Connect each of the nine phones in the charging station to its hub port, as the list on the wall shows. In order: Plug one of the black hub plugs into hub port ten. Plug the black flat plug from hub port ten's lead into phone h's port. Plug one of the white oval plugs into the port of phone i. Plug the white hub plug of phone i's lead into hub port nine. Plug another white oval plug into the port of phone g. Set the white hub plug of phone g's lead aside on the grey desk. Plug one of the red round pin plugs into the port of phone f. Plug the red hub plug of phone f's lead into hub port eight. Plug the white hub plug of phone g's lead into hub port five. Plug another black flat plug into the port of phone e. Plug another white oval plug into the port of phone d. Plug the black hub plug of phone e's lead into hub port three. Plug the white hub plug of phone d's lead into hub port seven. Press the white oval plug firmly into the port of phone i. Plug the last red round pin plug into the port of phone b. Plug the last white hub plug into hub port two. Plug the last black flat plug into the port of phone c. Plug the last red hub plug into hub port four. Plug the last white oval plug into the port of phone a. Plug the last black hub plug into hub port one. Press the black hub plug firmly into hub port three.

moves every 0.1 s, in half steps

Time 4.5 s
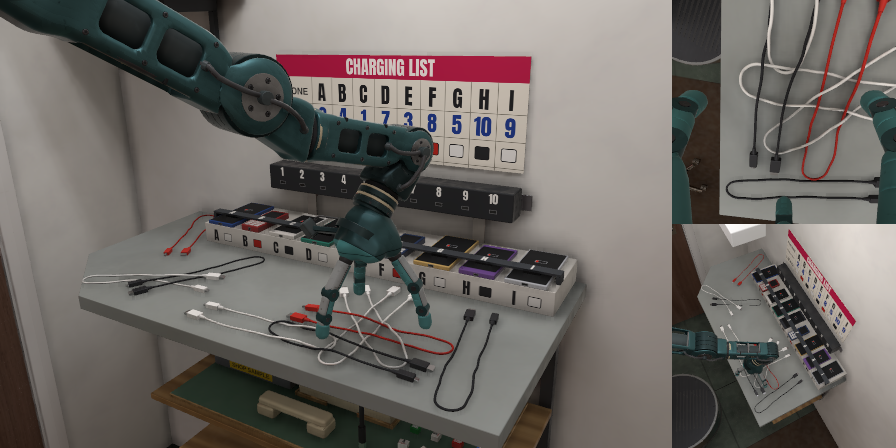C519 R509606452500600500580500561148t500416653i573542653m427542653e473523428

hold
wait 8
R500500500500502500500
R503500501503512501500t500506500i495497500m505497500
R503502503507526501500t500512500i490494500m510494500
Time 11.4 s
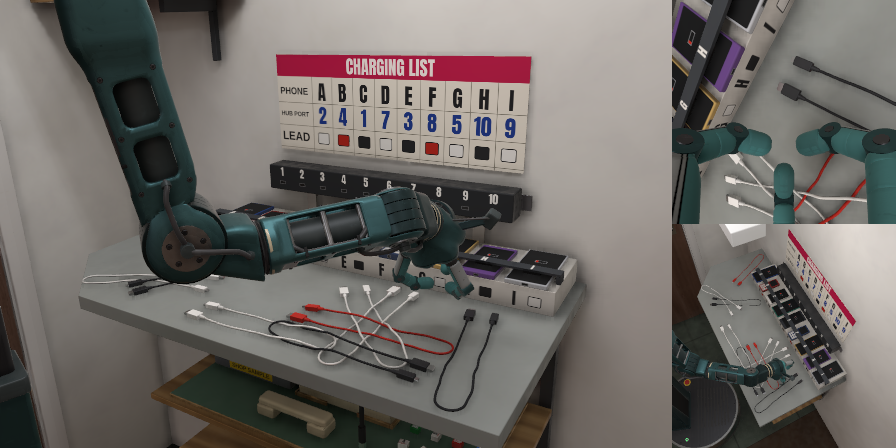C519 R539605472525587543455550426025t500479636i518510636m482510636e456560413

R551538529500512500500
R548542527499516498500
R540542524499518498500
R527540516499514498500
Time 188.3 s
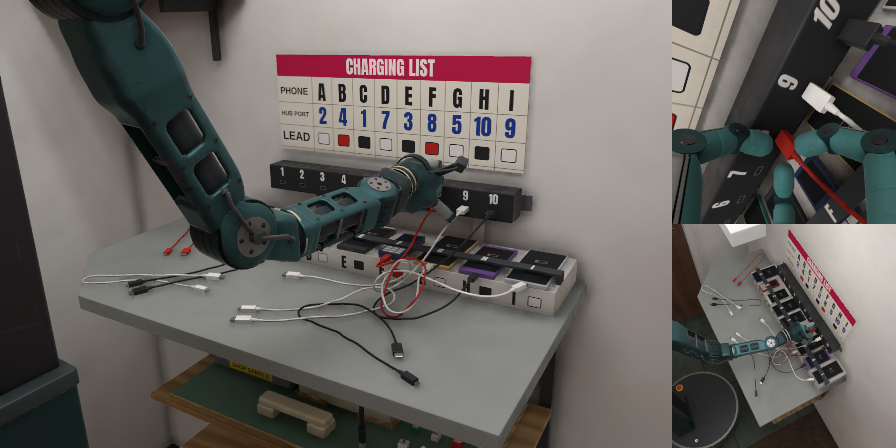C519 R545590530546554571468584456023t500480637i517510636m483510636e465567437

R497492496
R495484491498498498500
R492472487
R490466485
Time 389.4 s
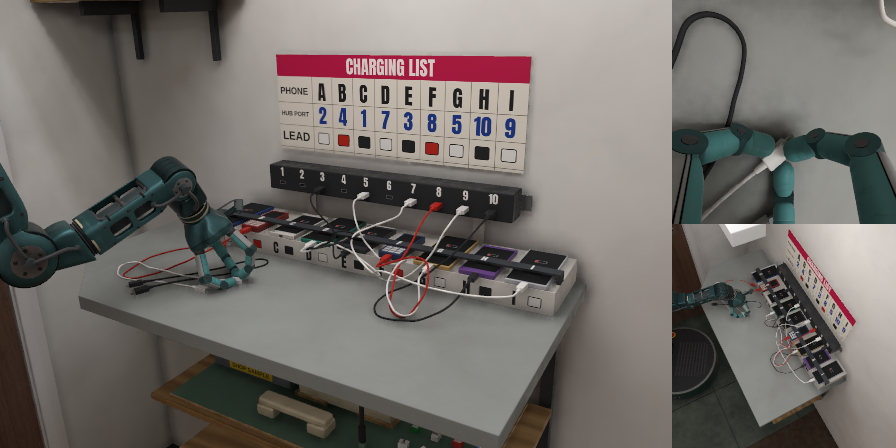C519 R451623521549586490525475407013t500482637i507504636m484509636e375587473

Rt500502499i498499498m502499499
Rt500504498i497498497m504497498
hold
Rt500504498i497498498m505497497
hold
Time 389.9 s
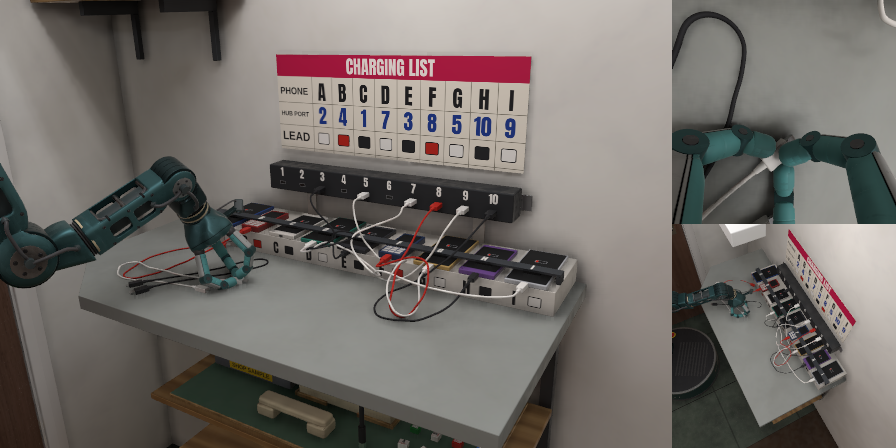C519 R451623521549586490525475407009t500483636i503502633m485509636e375587473

Rt500505498i497498499m506496497
Rt500505497i497499498m507496496
hold
Rt500506496i498499498m508495495
Rt500507496i498499498m509495494
hold
R500500500t500508495i498499498m511494493
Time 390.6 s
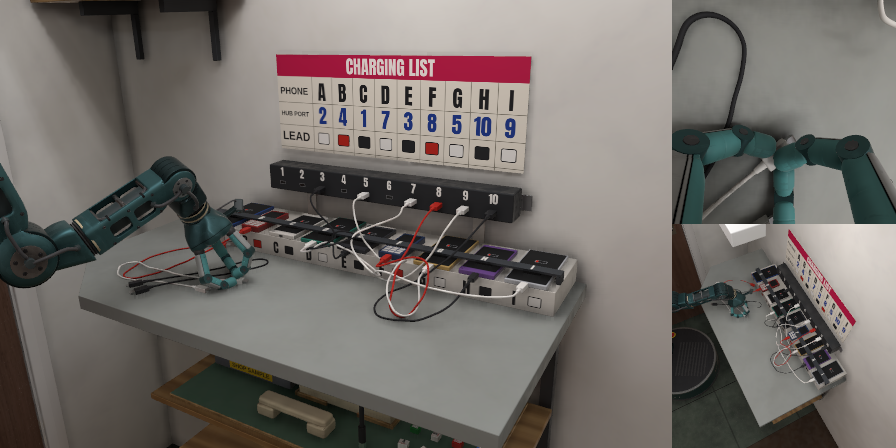C519 R451623521549586490525475407007t500483636i500500631m485509636e375587473

hold
Rt500509494i498499498m512493492
hold
Rt500506496m508496495
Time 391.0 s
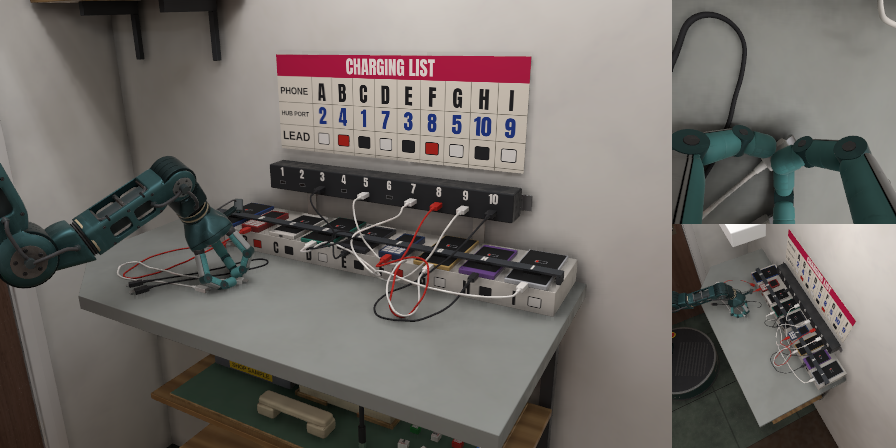C519 R451623521549587490525475407008t500483636i498499629m485509636e375587473

Rt500501499i501500500m501499499
Rt500499500i502501501m499500500
Rt500498500i503502501m498501500
Rt500497500i503502501m498501500
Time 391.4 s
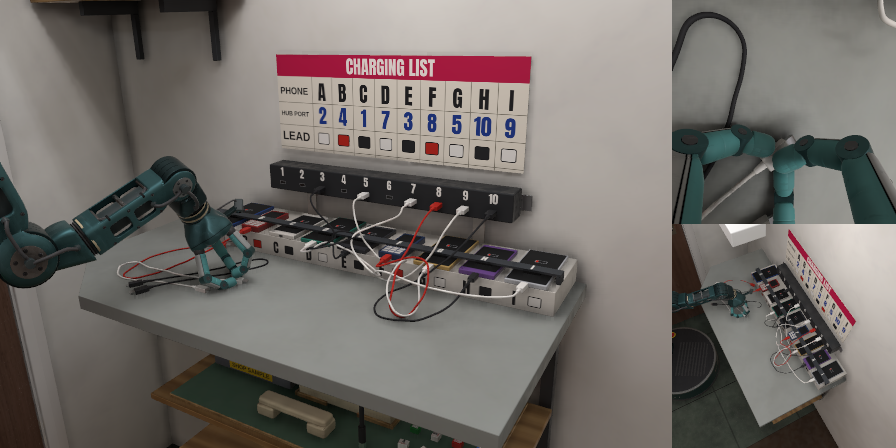C519 R451623521549587491526475407008t500482637i500500629m484509636e375587473

Rt500497500i503502501m497502500
Rt500495500i510506503m493504500
Rt500498500i515509505m493504500
Ri515508505m493504501
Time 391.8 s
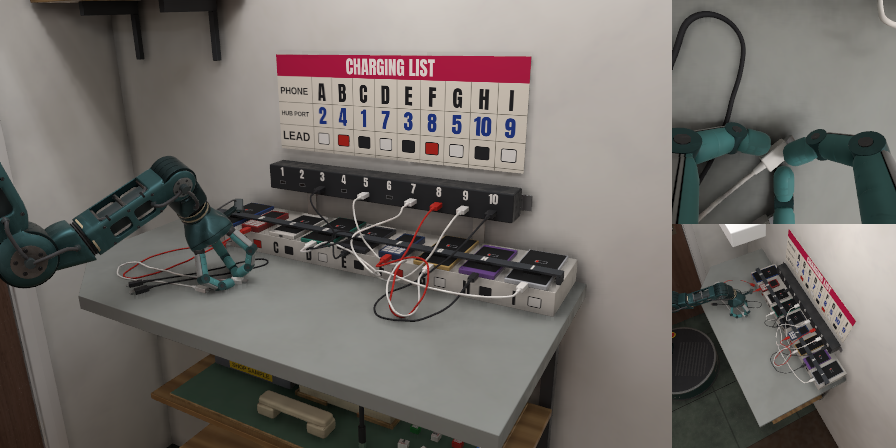C519 R451623521549587491526475407022t500478636i510506633m479512635e375587473

Ri510506504m495503501
hold
Ri503502502
R498502499500502500500m497502502
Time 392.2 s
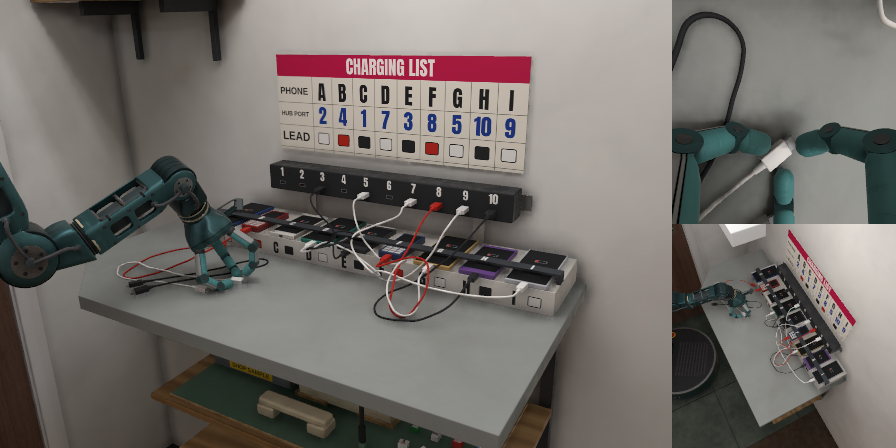C519 R451622521549587490525475407029t500478636i518510636m477513635e375587473

R496502500500506500500
R496504500500508500500
R496506500m498501502
Rt500504500i496498500m502499502
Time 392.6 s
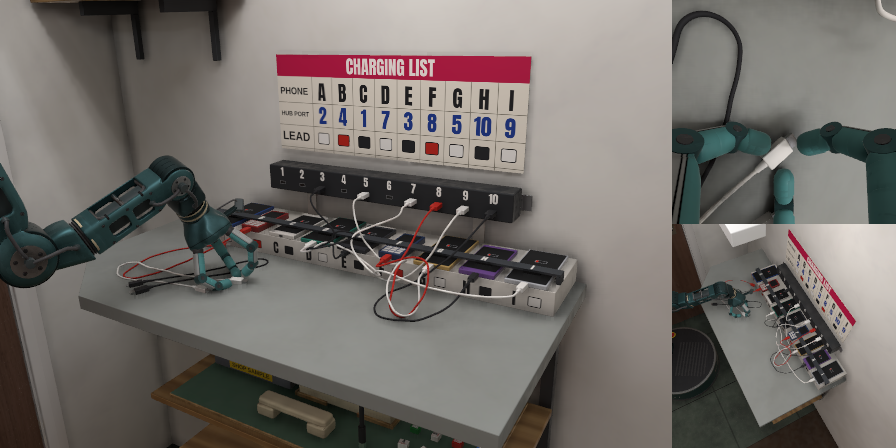C519 R450622521549587488522475406030t500478636i519511637m477513635e375587474

Rt500505500m503498501
Ri496497500m503498501
Rt500504500i495497500m503498501
Rt500503500m503498501
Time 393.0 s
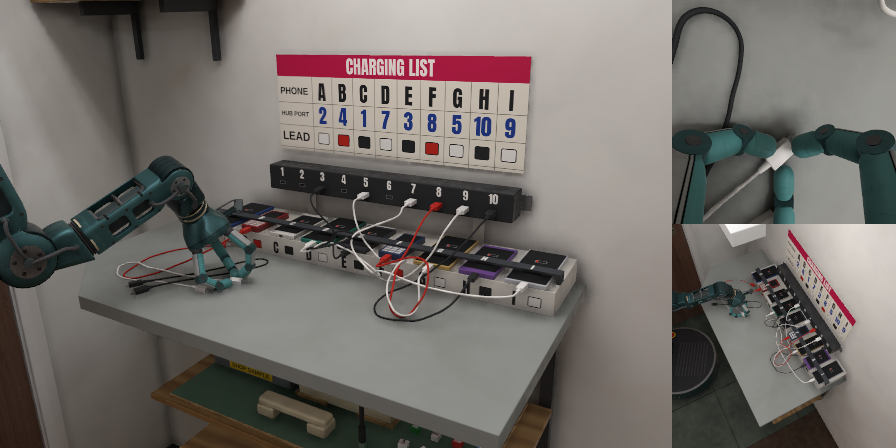C519 R450623521548587488522475406020t500483636i514508637m480511636e375587474

Rt500503500i495497500m503498501
Rt500504500i495497500m504498501
Rt500499500i495497500m499500501
Ri495497499
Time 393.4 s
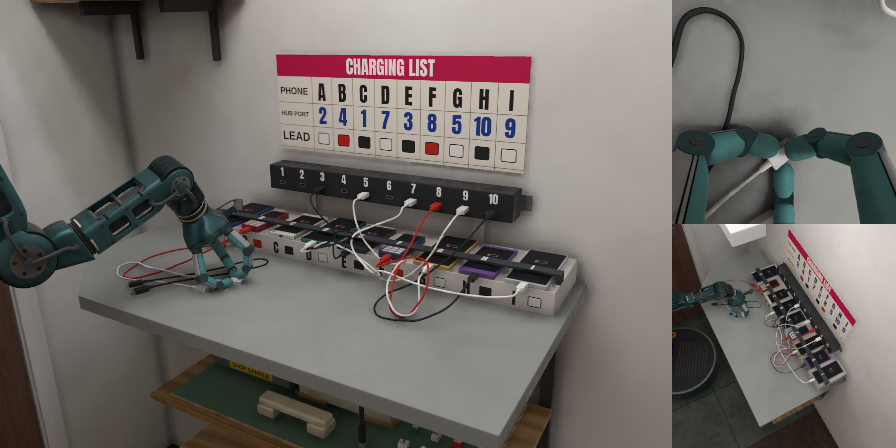C519 R449623521548587488522475406013t500485637i508505637m482510637e375587474

Ri495497500
Rt500505498i497498497m505497498
Rt500505497i497498496m506497497
Ri498499497
Rt500504498
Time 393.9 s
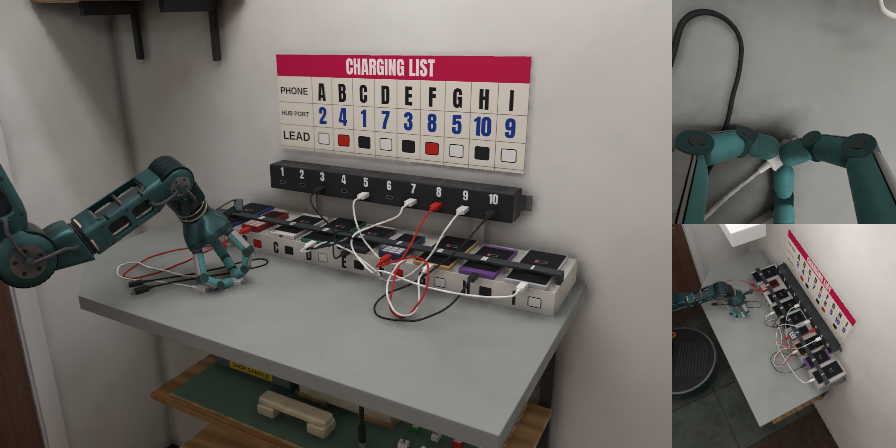C519 R450623521549587488522475406010t500486636i504502633m482510636e375587474

Ri498499499m506496496
Rt500505497m507496496
Ri497499499m508495496
Rt500506496i498499498m509495495
hold
Rt500507496i497498498m510494494
hold
Rt500508495i497498497m511494493
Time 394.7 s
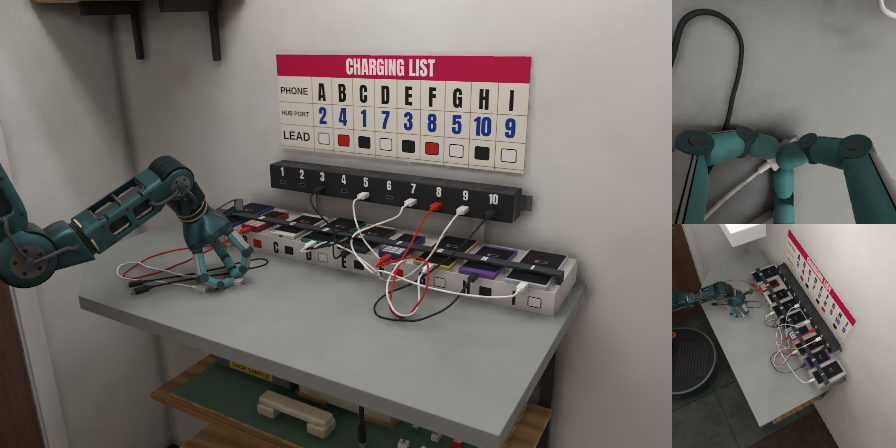C519 R450623521549587488522475406007t500486636i501500632m482510636e375587474

Rt500509494i497498496m512493492
Ri496498496m513493492
R500498500m513492491
R502488501500498500500t500510493i496498497m514492491
R505470502503494499500t500511493i496498497m515492490
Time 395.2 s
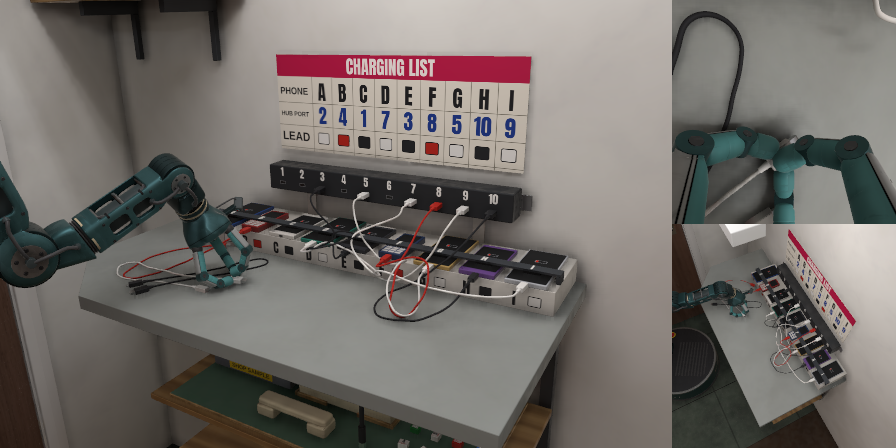C519 R450622521548587488522475406007t500486636i499500630m482510637e375587474

R510454507505484498500t500508495i499500500m511494493
R515438515504470495500t500506496i502501502m508495495
R520428529501460492500
R526426544500454489500t500507495i501500500m510494494
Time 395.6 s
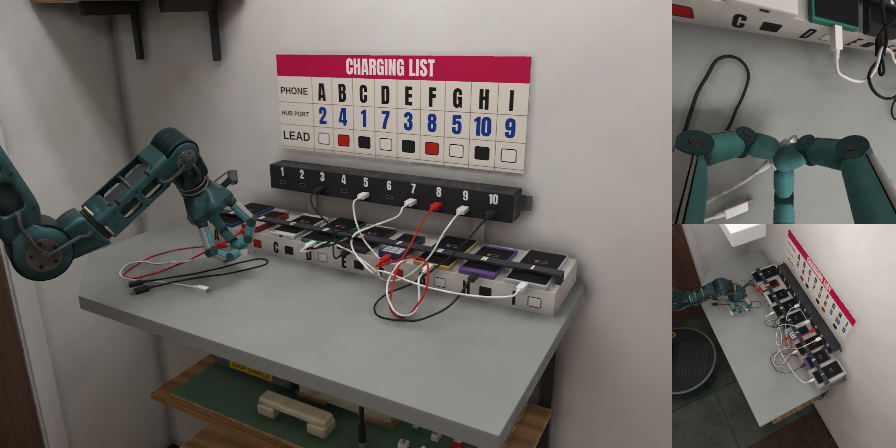C519 R454607526554584504544476413007t500486637i500500631m482510637e380585476

R529428554500452489500t500508494i499499498m512493492
R528430560502450490500t500510493i497498497m513493491
R529434563503450488500t500511492i496498496m515492489
R531440564503450488500t500512491i495497496m516491488
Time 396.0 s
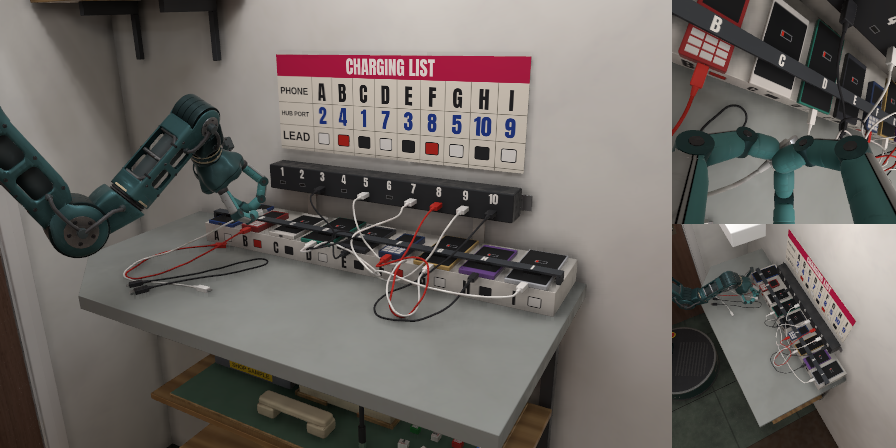C519 R460592540555579525570472435007t500486637i498499629m482510637e393579484

R533450569503450488500i495497496m517490488
R535460574504450491500
R536472577504450491500t500510493i499500500m514492491
R539486580506450492500m514492490
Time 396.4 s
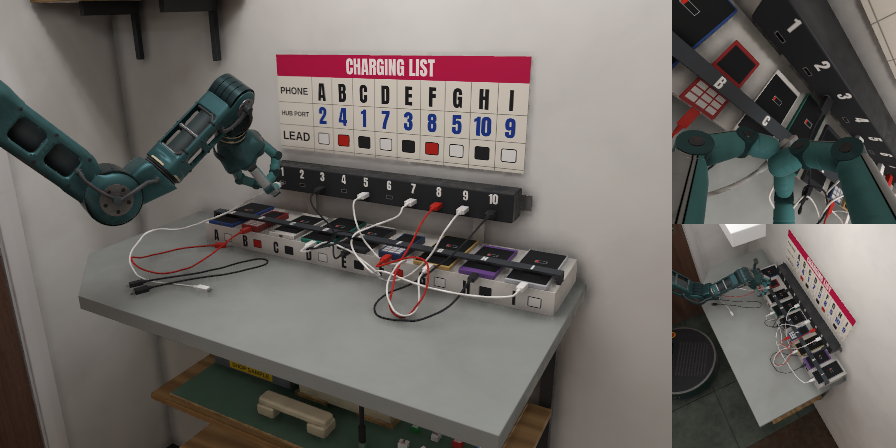C519 R468584557547574547587467464009t500486637i496498628m482510637e405569492

R536500577506454492500t500511492i500500499m516491489
R533510565506464492500t500513491i498499498m517490487
R525514548505474493500
R518512534504484495500
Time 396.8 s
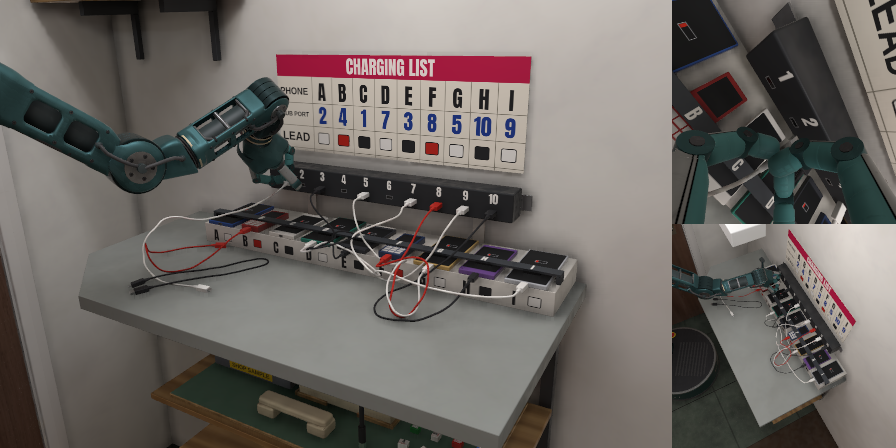C519 R474586570537570561592464486009t500487637i496497627m482510637e415558498

R512510523502490496500
R508516512t500511491i499500500m516491488
R505522504t500508494i503502503m512494492
R500524500t500506495i506503505m509495494
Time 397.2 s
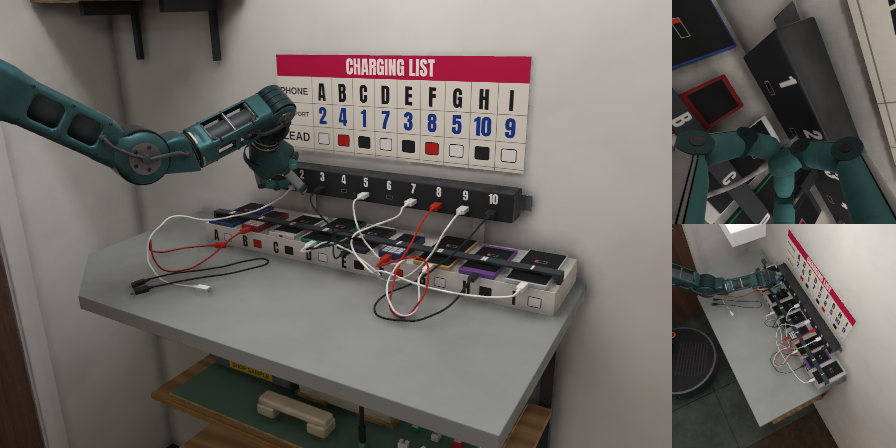C519 R475590573536570562592463488009t500486637i496498628m482510637e416555499

R499522497t500506496
R499512497
Rm509496494
hold
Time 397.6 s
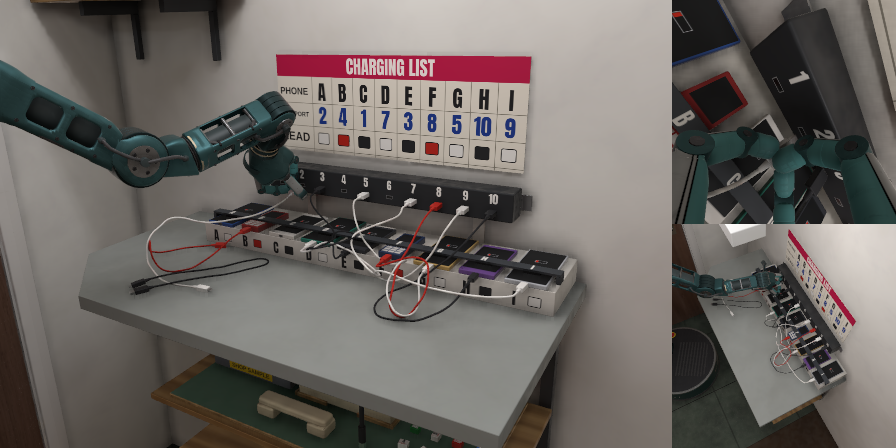C519 R475592573536570562592463488007t500486637i499499630m482510637e416556499

hold
R502498505496500505500
R503496508490498509500
R503494508t500507494i501501501m509495494
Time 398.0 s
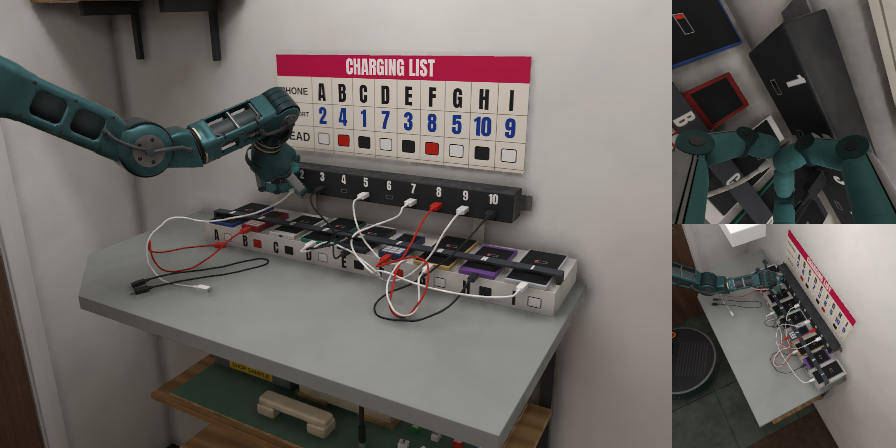C519 R475592573534573560593465490007t500486637i499500630m482510637e418552501

R504498506
R503498503
Rt500507495
R502500501
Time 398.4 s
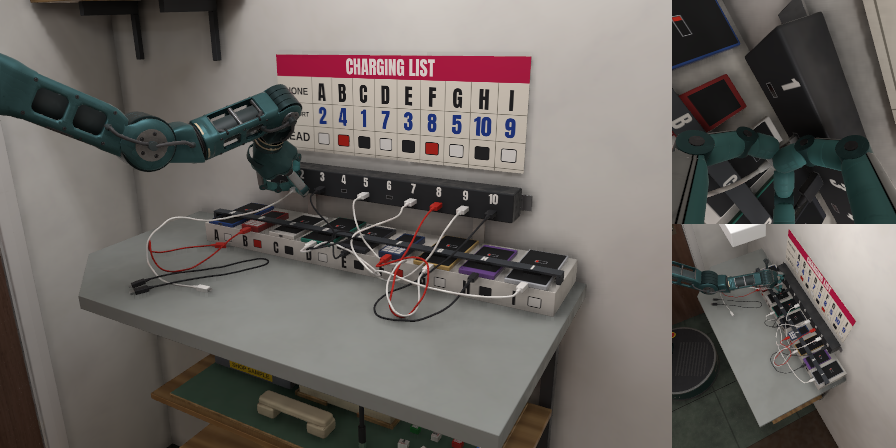C519 R476591574533574559593466491007t500486637i499500630m482510637e419550502

hold
R501502503
R502500505
hold
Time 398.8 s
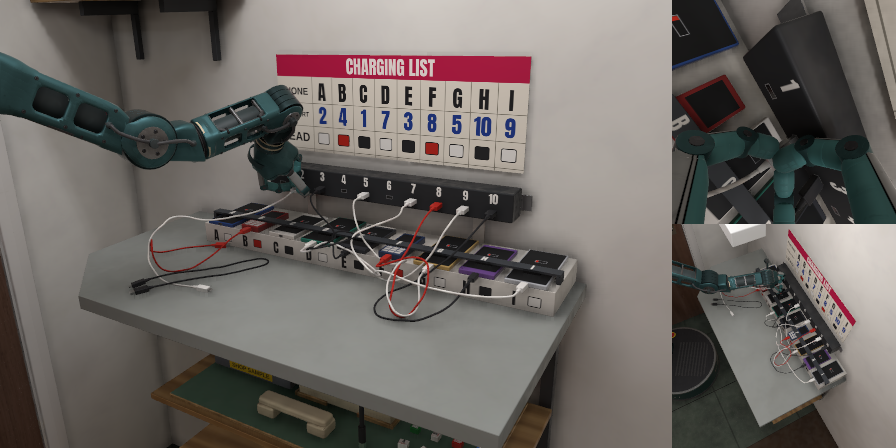C519 R476592575533574559593466491007t500486637i499500630m482510637e419549502

R503498503
R503496503510500493500t500508494i500500501m511494493
R503494503519500487500t500509493i498499499m513493491
R501494503524500484500t500511492i497498498m514492490
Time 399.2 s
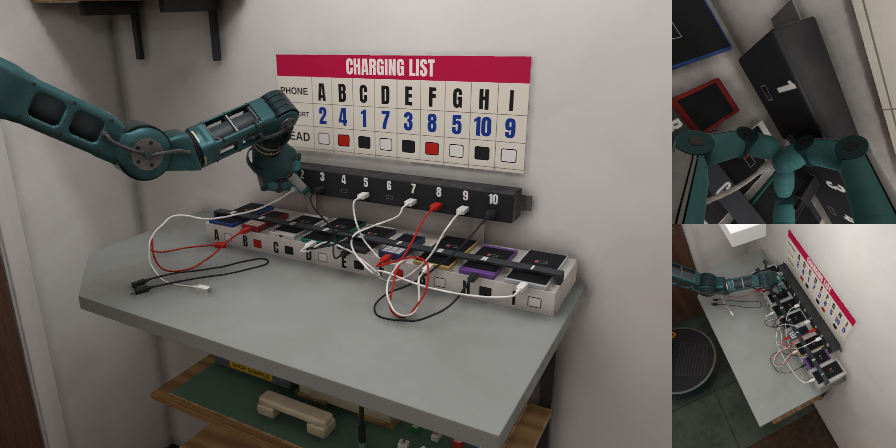C519 R476591575536568563592462488007t500486637i499499629m482510637e417553500

R501492503523500486500t500512491i496498497m516491489
R503494503515500491500t500513490i495497496m518490487
Rt500514489i495497495m518490486
Rm518490486
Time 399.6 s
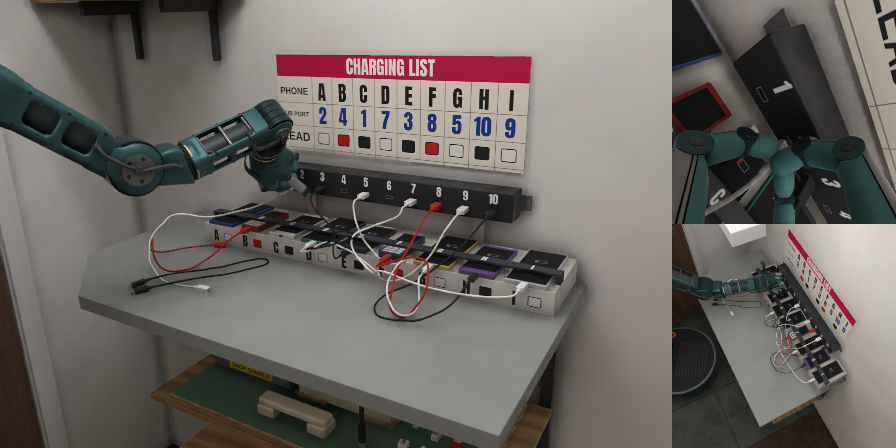C519 R476590575540559570589458484009t500486637i496498628m482510637e414559497

Ri496498496
hold
Ri499500500
hold
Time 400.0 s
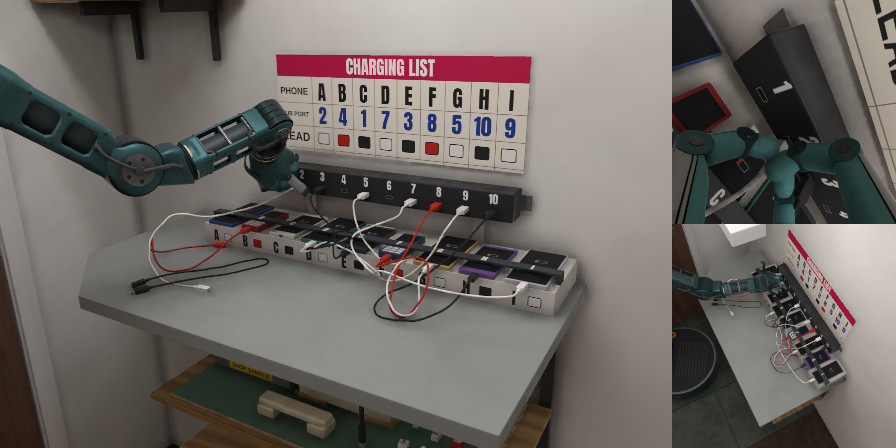C519 R476590575540559570589458484011t500486637i493496625m482510637e414559497

Rt500515488i499499500m520489485
R506496507i498499499m521489484
R507496510m521489484
R508496512m521489484
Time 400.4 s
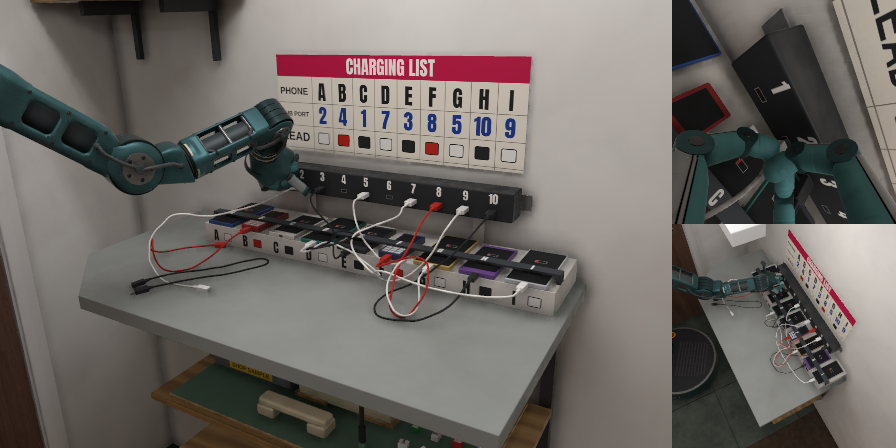C519 R477589576540559570589458484012t500487636i492495624m482510637e414558497

R509498515
R511500516
R510500517
R512500518
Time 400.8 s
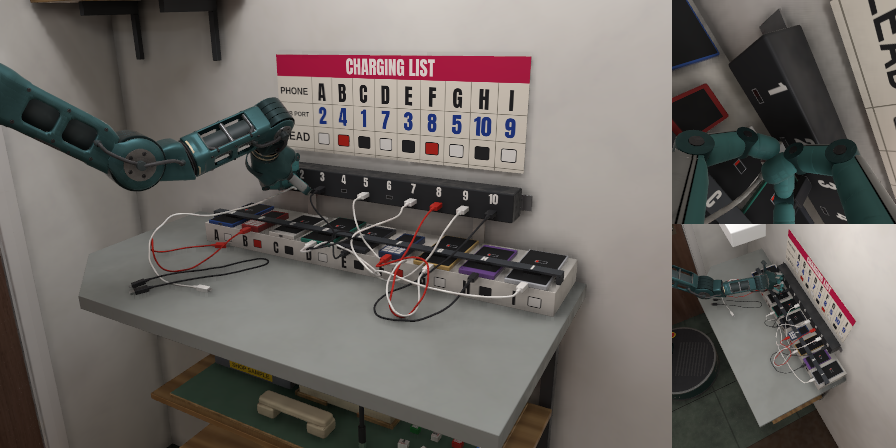C519 R477589576540559570589458484013t500487636i491495623m482510637e415557498

R511500520i501501502m521489484
R512500518
hold
hold
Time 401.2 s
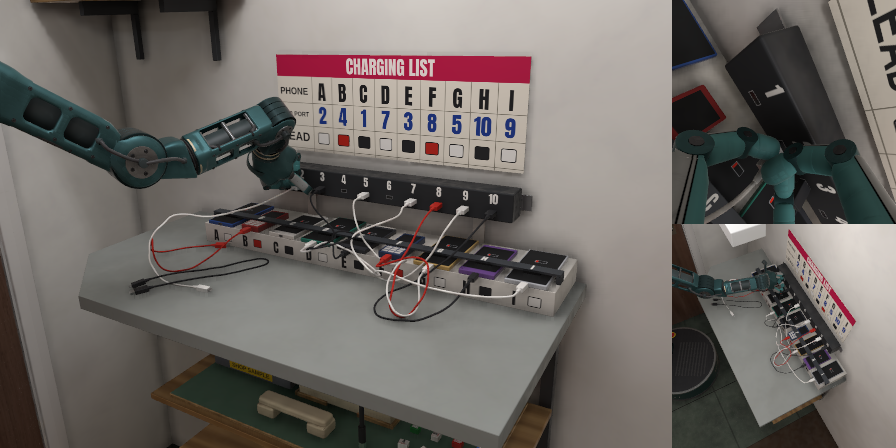C519 R478589577540559570590458484013t500487636i491495623m482510637e416556499

hold
hold
R504500506t500514490i504502505m519490486
R500500500t500512491i505503506m518491487
R497500497i505504507m517491488
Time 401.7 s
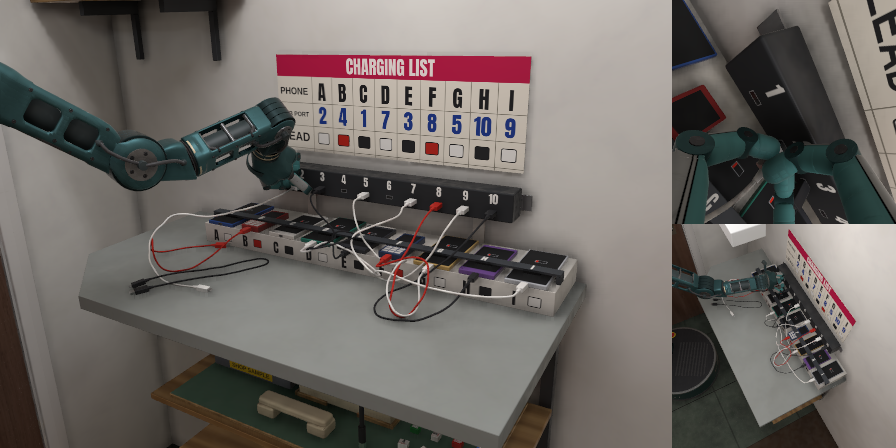C519 R477589577540559570589458484012t500487636i493496624m482510637e415557498

R493500490t500511492i504503505m516492489
R489500484t500509493i504502504m514493491
R488502482t500506496i508504506m509496494
R488502484t500504496i509505507m508497495
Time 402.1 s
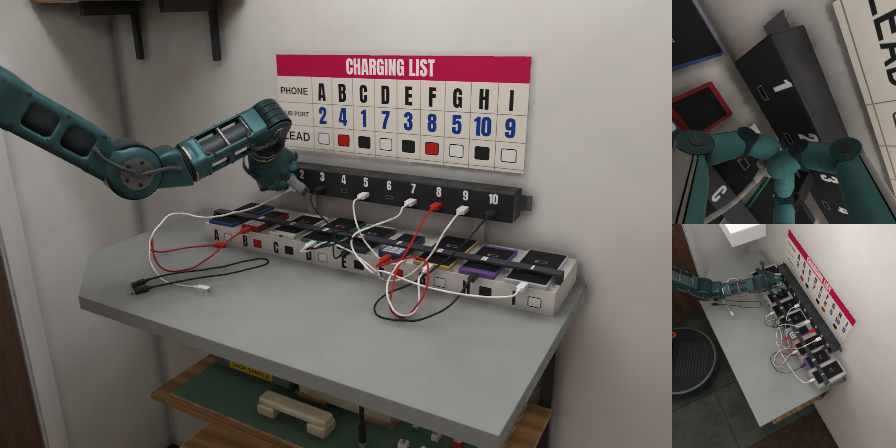C519 R476589574540558570589458484010t500487637i495497627m482510637e413560496

R489504486m508497495
R495500491t500505496m507497495
Rm507497496
hold
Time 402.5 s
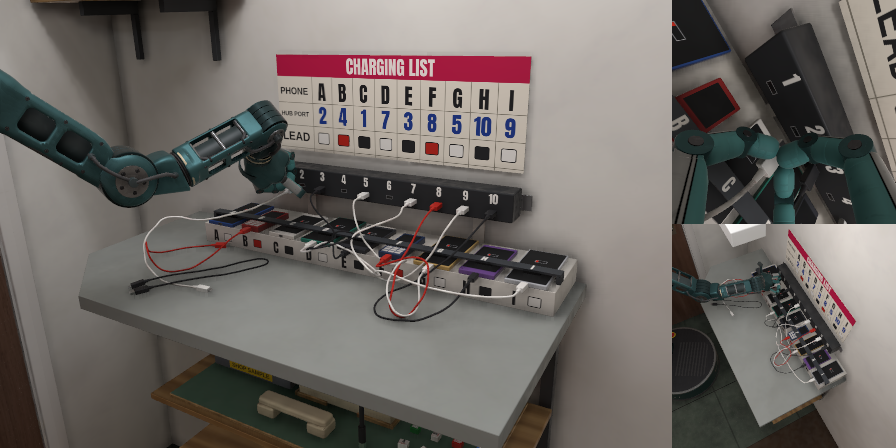C519 R474590572540559570589458484008t500486637i502501633m482510637e412562495

hold
R502500505504498495500i499500499m508497495
R506500511508498491500
R508500512511498490500
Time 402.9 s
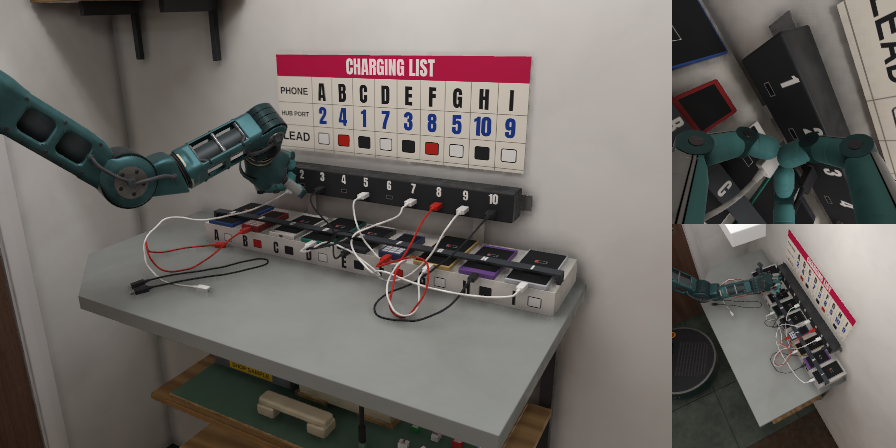C519 R475590573542555572588455483008t500486636i502501632m482510637e411563494

R506500511510498491500
R507500510
R505500509
R502496505
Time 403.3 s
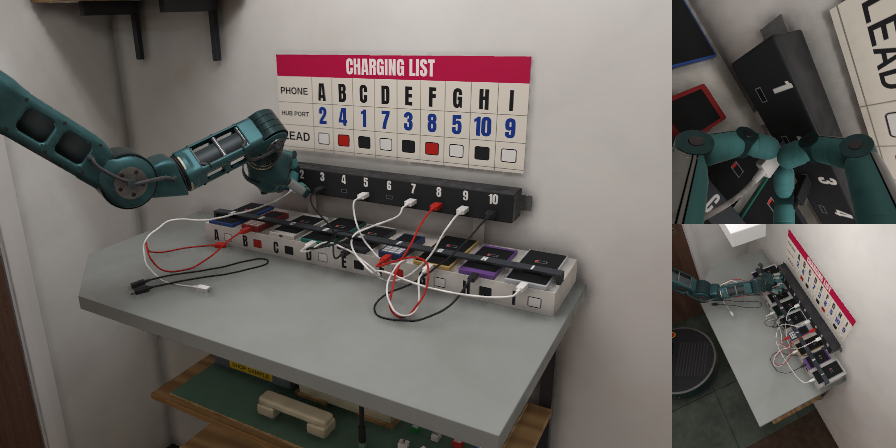C519 R476589575543550575586453482008t500486636i502501632m482510637e411563494

hold
R500500500
R502502501
R503502503
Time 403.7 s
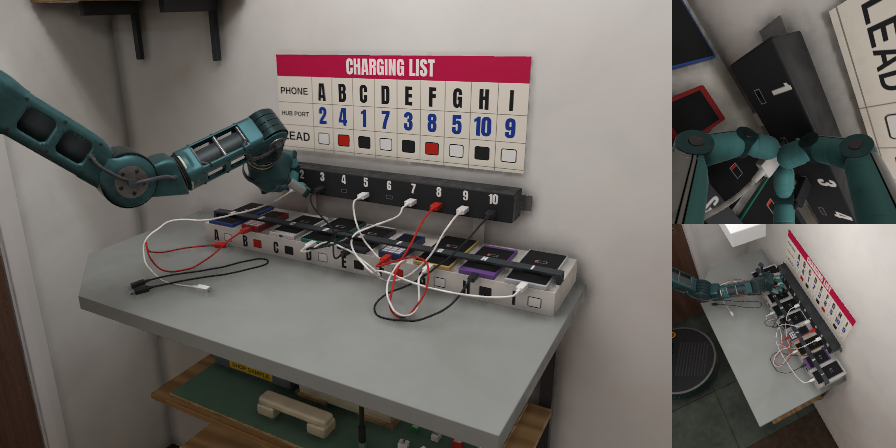C519 R476589576543550575586453482008t500486636i502501632m482510637e412563495

R503500503
R503500503
R503498503501500498500
R501498503507500494500
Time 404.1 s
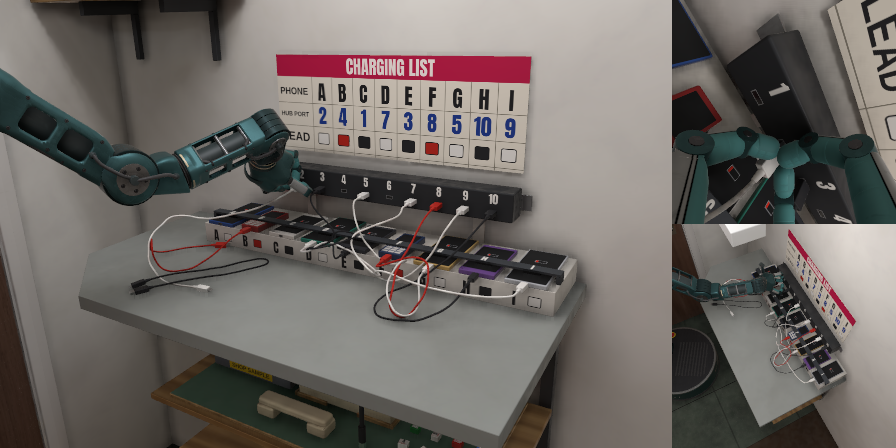C519 R477589576543550575586453482008t500486636i502501632m482510637e412562495

R501498503513500490500m509496495
R501498503516500489500m509496495
R501498503515500491500t500506497i498499500m509496495
R501500503511500496500i499499500m509496495
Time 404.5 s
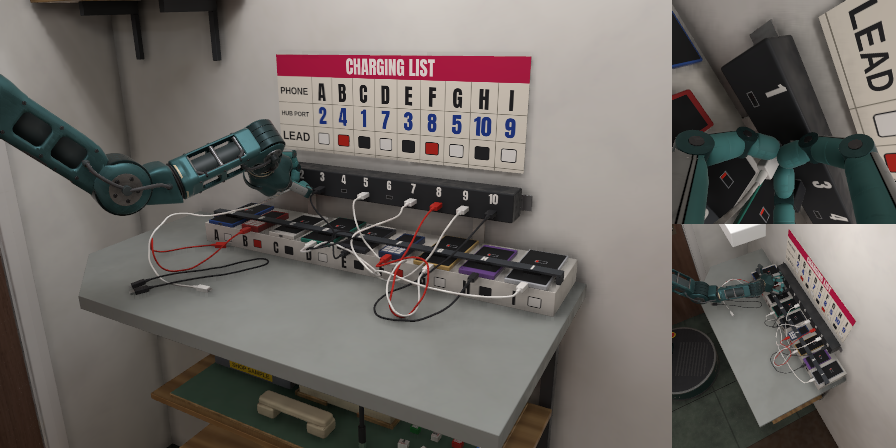C519 R477589577546539580583449477008t500486636i502501632m482510637e409566493

Rm509496495
R501500503501500498500t500507496i497498498m510494494
Rt500508495i496498497m512493493
Rt500509494i495497496m513492492
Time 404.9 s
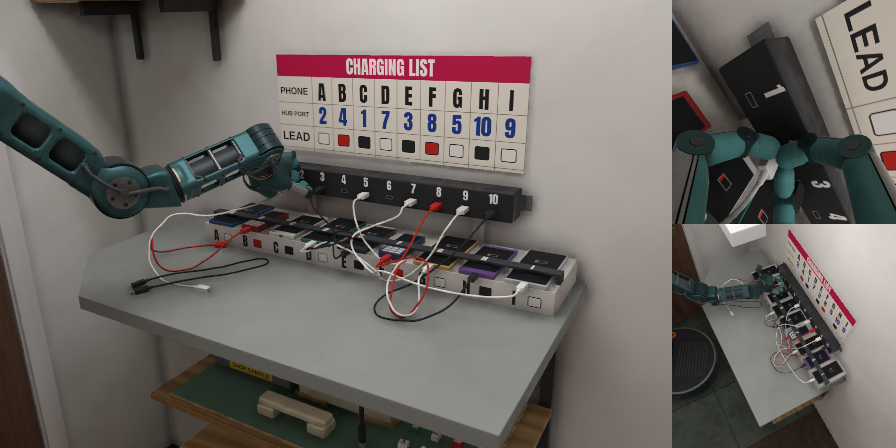C519 R477588577547537580582448476007t500487637i501501633m482510637e409566492

Rt500510494i494497495m514492491
Rt500511492i494496494m516491489
hold
hold
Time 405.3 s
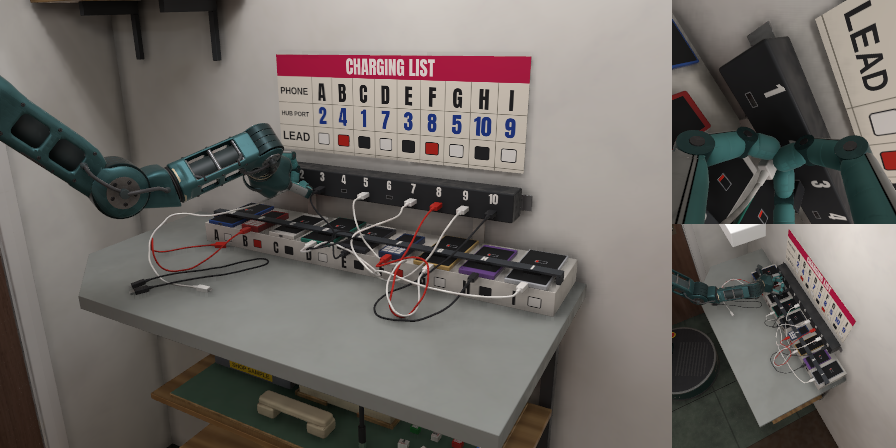C519 R477588577547537580582448476007t500487636i499499631m482510637e409566492

hold
hold
R500500500
R495500496t500511493i497498497m515491490
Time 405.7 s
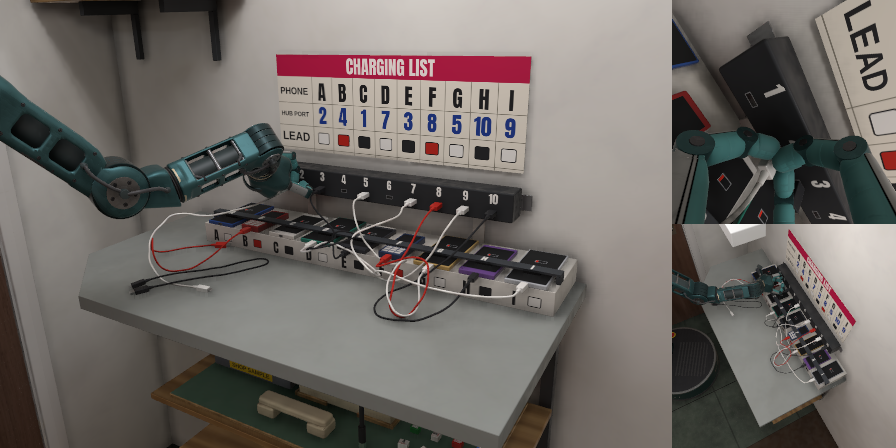C519 R477588576547537580582448476007t500487636i499499630m482510637e409566492

R493500490t500510494i498499498m513492491
R489500484t500507496i502501501m509495494
R488502482t500506497i503502502m508495496
R492502488
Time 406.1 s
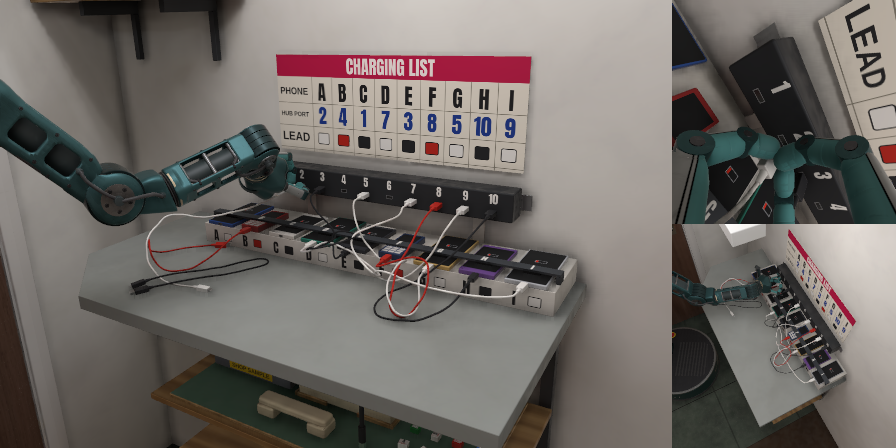C519 R475589574547537580582448476006t500487637i500500631m482510637e407569490

hold
hold
hold
hold
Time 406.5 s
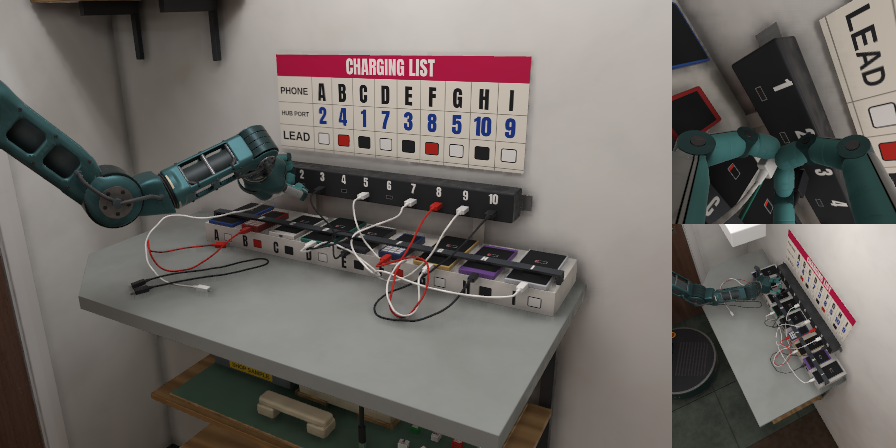C519 R475589573547537580582448476006t500487637i501500632m482510638e406569490

R502500505t500507496i499500500m509495494
R507498510t500507495m510494493
R507498510
R506500507
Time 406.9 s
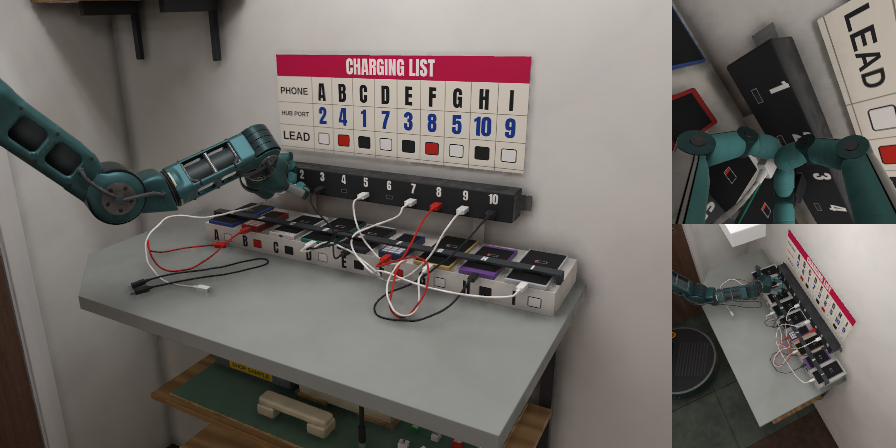C519 R476589575547537580582448476006t500487637i500500632m482510638e407568491

R502498505
hold
R500500500
hold
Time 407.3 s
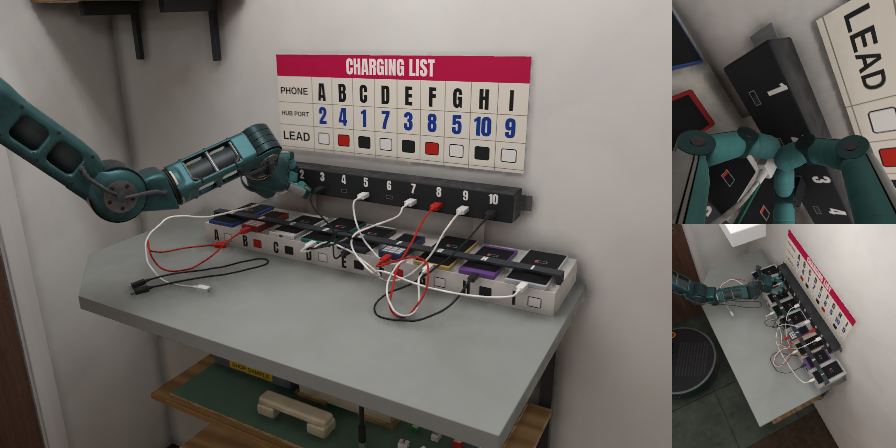C519 R476588575547537580582448476006t500487637i500500632m482510638e408567491

R503502503
R503500503
R502498505
R502498505
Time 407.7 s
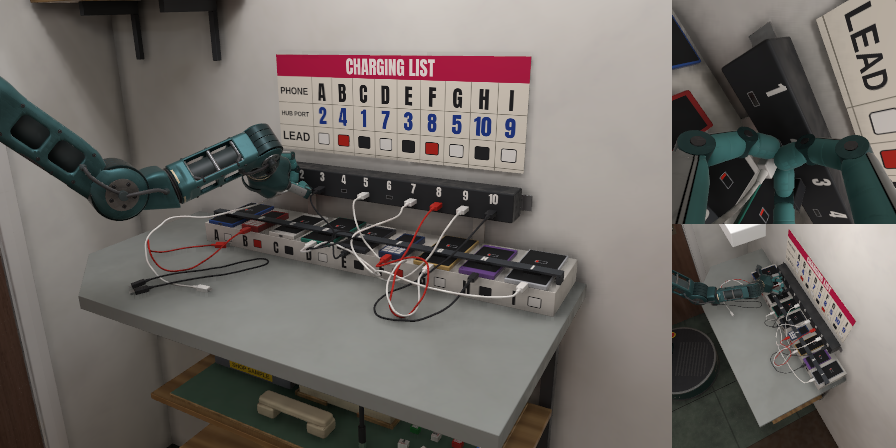C519 R477589576547537580582448476006t500487637i500500632m482510638e408567492

R502498505
R504498506t500508495i499499499
Rt500509494i497499498m512493492
Rt500510493i496498496m514492490
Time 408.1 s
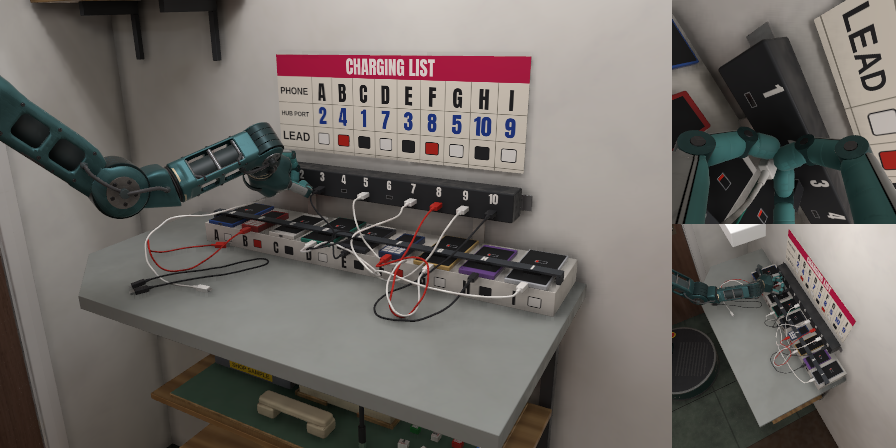C519 R477588576547537580582448476006t500487637i499500631m482510638e409566492

Rt500511492i495497495m515491489
Rt500512491i494497494m517490487
Rt500514490i493496493m518489486
hold
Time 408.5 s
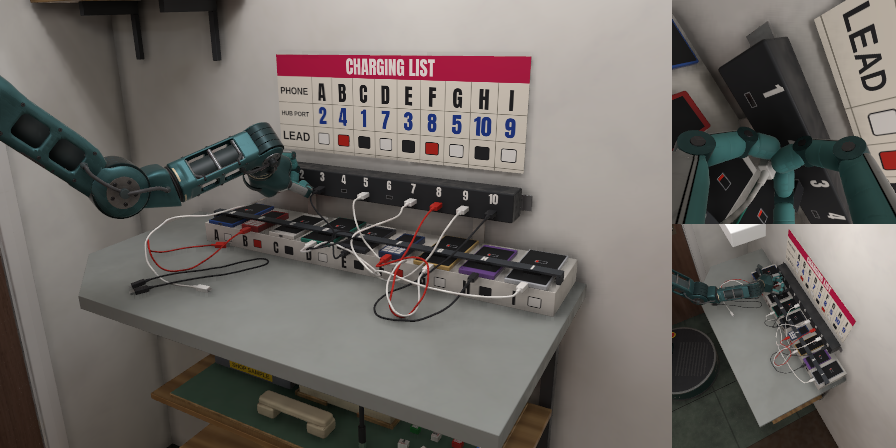C519 R477588576547537580582448476008t500487637i498499630m482510637e409566492

hold
Rt500515489i493496493m520488484
Rt500516487i492495491m521488482
R504500506m522487482
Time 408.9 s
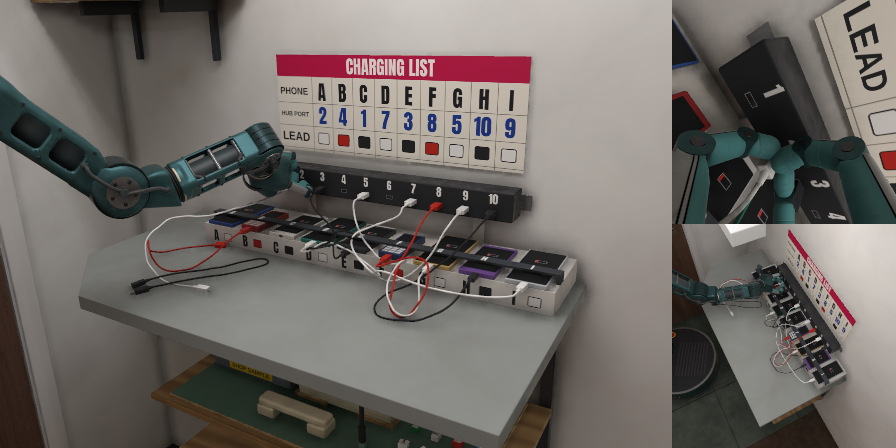C519 R477588576547537580582448476008t500487637i497498630m482510637e409566492

R505500509
R504498511i493496493
R505498513t500517487i493496494
R509496515
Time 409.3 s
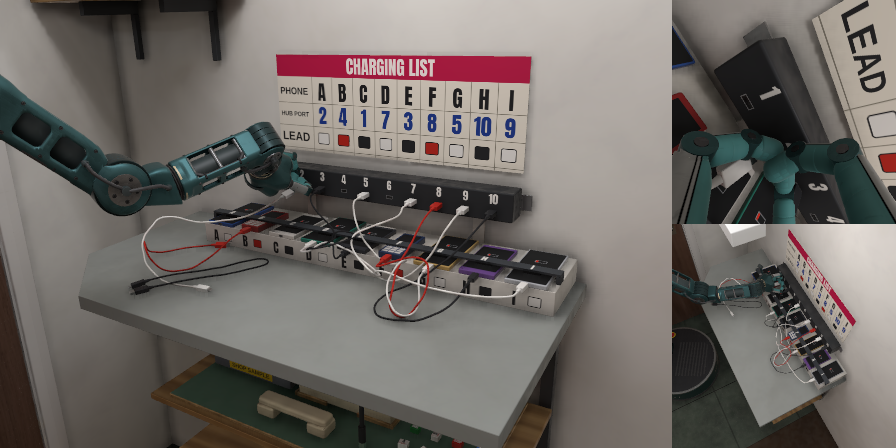C519 R478588578547537580582448476002t500493634i491495621m491505632e409565493

R507502514t500515489i496498499m515491488
R505500509t500513491i498499504m514492489
Rt500502502i509505516m500500504
R500498500i513508516m501499504
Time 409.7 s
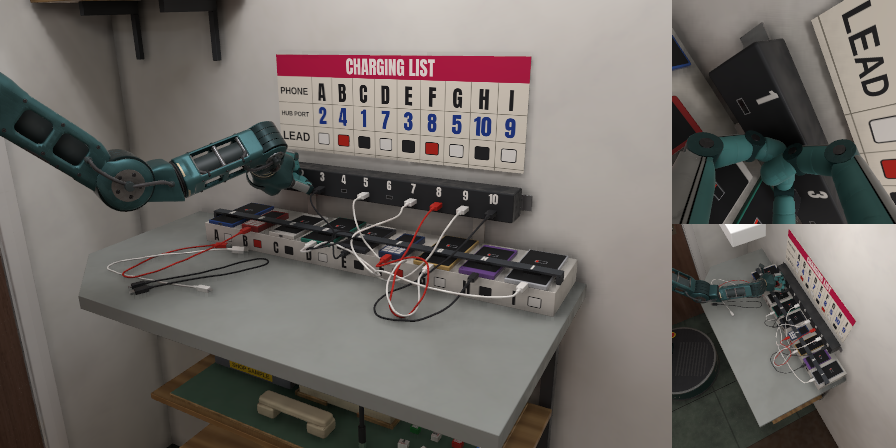C519 R479588579547537580582448476002t500493636i491495624m491505636e411564494

Rm502499502
R500504504t500503499m505497500
Rt500505497i508505509m506497496
Rt500511492i502501504m513493489
